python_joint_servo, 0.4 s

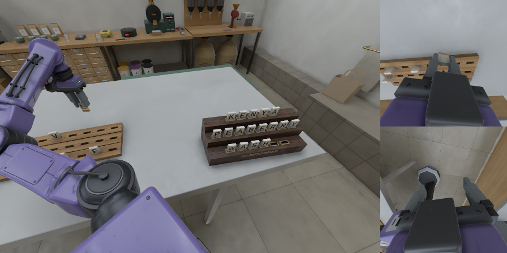R joints 167 52 30 62 7 -156 71, 431 -519 1386, 0 0 -100, -17 -99 0, 94. L joints 83 124 113 76 -38 -137 49, 127 756 1176, 0 0 -100, 70 -71 0, 29. Torso joints 840. Base. Head 45 46. Camera 107 57 1557, 49 49 -72, 71 -71 0
right.servo_j([2.907, 0.900, 0.515, 1.090, 0.124, -2.717, 1.231])
right.gripper.move(0.094)
left.servo_j([1.450, 2.170, 1.969, 1.330, -0.671, -2.390, 0.857])
left.gripper.move(0.029)
torso.move(0.840)
base.move(0.000, 0.000, 0.000)
head.move(0.788, 0.803)

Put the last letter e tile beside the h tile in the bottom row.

right.servo_j([2.905, 0.901, 0.516, 1.087, 0.123, -2.717, 1.229])
left.servo_j([1.404, 2.223, 1.975, 1.510, -0.619, -2.337, 0.979])
left.gripper.move(0.014)
head.move(0.785, 0.801)
